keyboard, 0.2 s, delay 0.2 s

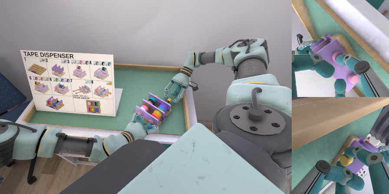R 132 584 448, -47 64 -61, -40 -77 -50, 28, tips 0 29 103, 16 8 147, -16 10 148. L 13 575 300, 52 53 66, -33 85 -42, 9, tips 0 0 146, 16 -10 108, -16 -10 108. Base. Head -39 51. Camera 626, 0 78 63, 100 0 0

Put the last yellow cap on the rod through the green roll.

R> a1 x15 L> a1 s1
